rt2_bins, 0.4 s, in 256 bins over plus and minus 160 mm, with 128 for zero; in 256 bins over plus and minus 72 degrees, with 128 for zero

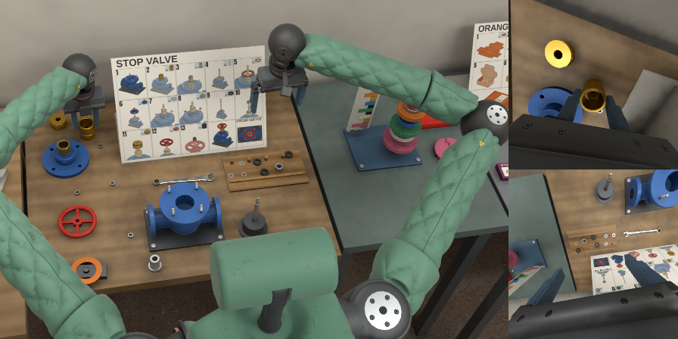R 702 -243 1072, 0 0 -100, 0 100 0, 110. L 949 215 833, 0 0 -100, 0 -100 0, 45. Base. Camera -459 309 2437, 56 -25 -79, -29 -95 10

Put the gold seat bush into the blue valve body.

0 128 128 128 128 128 128 0 127 128 144 128 128 128 174 128 128 128
